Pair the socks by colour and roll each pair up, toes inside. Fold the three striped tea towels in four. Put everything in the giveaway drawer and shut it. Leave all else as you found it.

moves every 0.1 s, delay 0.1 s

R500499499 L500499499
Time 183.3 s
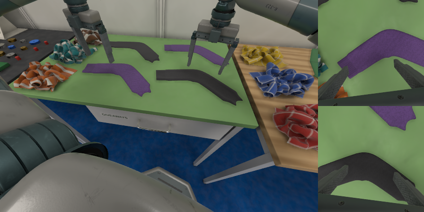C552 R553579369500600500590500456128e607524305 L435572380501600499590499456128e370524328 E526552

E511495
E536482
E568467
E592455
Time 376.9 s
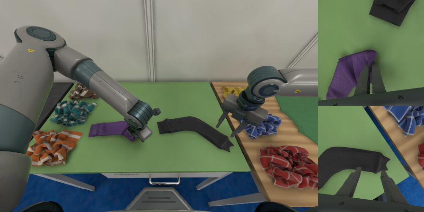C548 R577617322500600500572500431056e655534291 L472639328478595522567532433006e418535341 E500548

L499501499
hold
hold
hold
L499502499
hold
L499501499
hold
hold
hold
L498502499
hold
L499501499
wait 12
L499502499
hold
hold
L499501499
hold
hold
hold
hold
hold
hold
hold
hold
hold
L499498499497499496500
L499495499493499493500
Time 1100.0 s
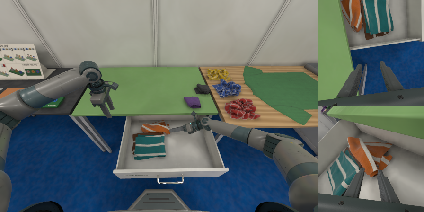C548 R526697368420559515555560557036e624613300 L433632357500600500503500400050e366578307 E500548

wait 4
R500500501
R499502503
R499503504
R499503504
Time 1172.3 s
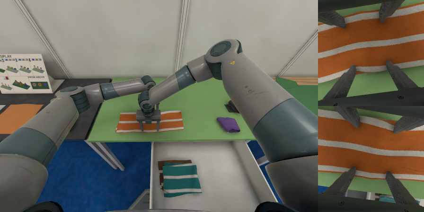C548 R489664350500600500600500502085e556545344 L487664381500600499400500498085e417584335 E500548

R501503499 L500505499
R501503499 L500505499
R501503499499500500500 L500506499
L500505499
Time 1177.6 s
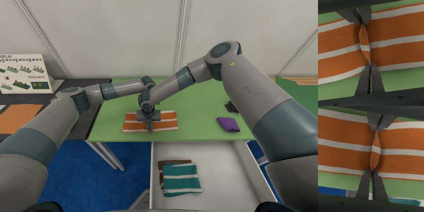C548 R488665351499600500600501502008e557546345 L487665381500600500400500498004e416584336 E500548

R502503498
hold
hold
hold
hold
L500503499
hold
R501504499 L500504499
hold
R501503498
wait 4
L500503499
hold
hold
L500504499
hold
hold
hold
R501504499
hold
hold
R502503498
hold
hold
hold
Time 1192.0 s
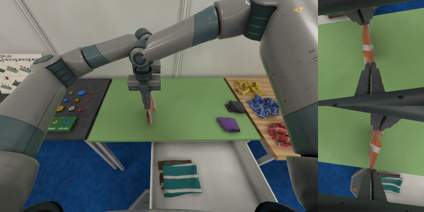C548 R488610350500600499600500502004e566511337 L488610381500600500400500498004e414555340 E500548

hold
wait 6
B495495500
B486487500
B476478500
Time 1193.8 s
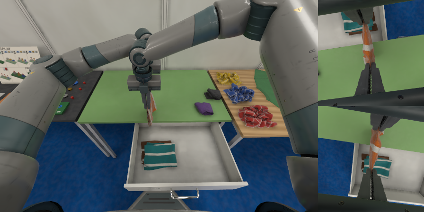C548 R488610350500600499600500502004e566511338 L488610381500600500400500498004e414555340 E500548

B466469500
B473476500
B482484500
B491492500
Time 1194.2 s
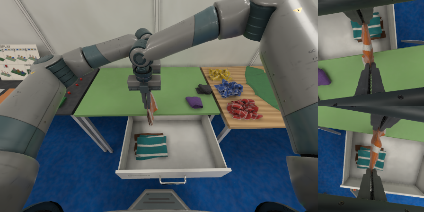C548 R488610350500600499600500502004e565512338 L487610381499600500400499498004e413555341 E500548

hold
hold
hold
hold
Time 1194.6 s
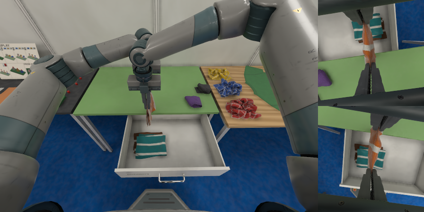C548 R488610350500600499600500502004e566511337 L488610381500600500400500498004e415555339 E500548

hold
hold
hold
L500500500
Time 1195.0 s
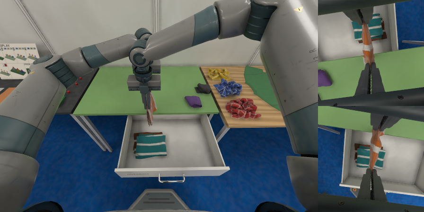C548 R488610350500600499600500502004e566511337 L488610381500600500400500498004e414555340 E500548

hold
hold
hold
hold
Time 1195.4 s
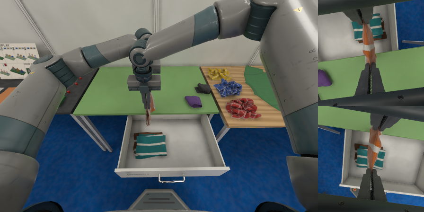C548 R488610350500600499600500502004e566511337 L488610381500600500400500498004e414555340 E500548

hold
hold
hold
hold
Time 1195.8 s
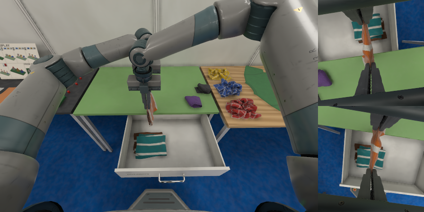C548 R488610350500600499600500502004e566511337 L488610381500600500400500498004e414555340 E500548

hold
hold
hold
hold
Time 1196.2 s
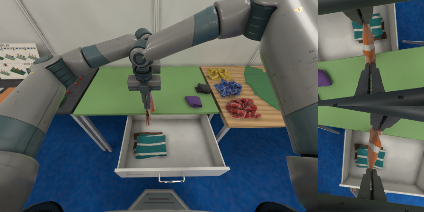C548 R488610350500600499600500502004e566511337 L488610381500600500400500498004e414555340 E500548

hold
hold
hold
hold
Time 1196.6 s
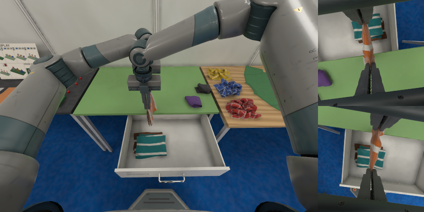C548 R488610350500600499600500502004e566511337 L488610381500600500400500498004e414555340 E500548

hold
hold
R499499498 L499499497
R491501491 L490501491
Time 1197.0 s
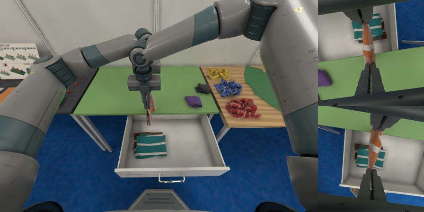C548 R488610350500600499600500502004e566511337 L488610381500600500400500498004e414555340 E500548

R481503483 L480503483
R473505477 L473505478
R470507475 L469506475
R471509475 L470508476
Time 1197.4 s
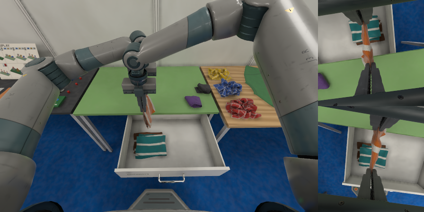C548 R481611344500600499600500502004e559511337 L481612375500600501400500498004e406556337 E500548

R473510477 L472509477
R475511478e471505499 L474511478
R476511480501500501500 L476511480
R478512482 L478512482
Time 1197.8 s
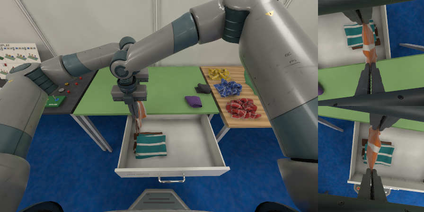C548 R473615337500600499600500502004e550512337 L472615368500600500400500498004e396559332 E500548

R480513484 L479513484
R482515486 L481515486
R483517488 L483517488
R484519489 L484519489
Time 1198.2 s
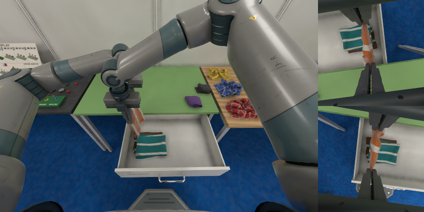C548 R466620333500600500600500502004e543515337 L465620364500600500400500498004e389562328 E500548

R485522489 L485521490
R485524490 L485523490
R485526490 L485525490
R486528491e478520500 L486527491
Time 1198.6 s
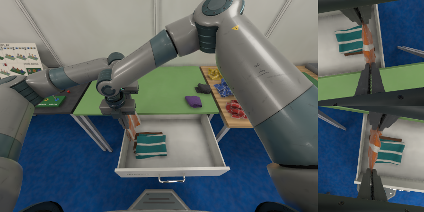C548 R461627330500600500600500502004e536520337 L460627361500600500400500498004e384566325 E500548

R487529492 L487529491
R488529492 L488529492
R490529493e487530503 L489530493
R491529494e491538505 L491529494
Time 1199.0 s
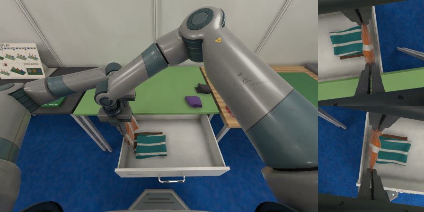C548 R457637328500600500600500502004e530527337 L456637359500600500400500498004e381571321 E500548

R493528495e494537505 L493528495
R495527496e497538505 L495526496
R497525497e500539505 L497525497
R499524497 L499524498
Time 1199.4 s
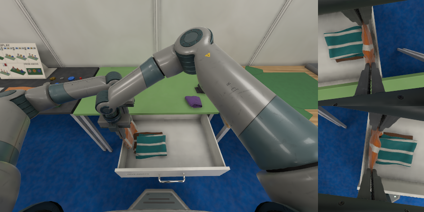C548 R455646327500600500600500502004e529539338 L454646358500600500400500498004e379576318 E500548

R501523498 L501523499
R503522499 L503522499
R504521499e502525502 L505520499
R505519498e505526503 L506518499
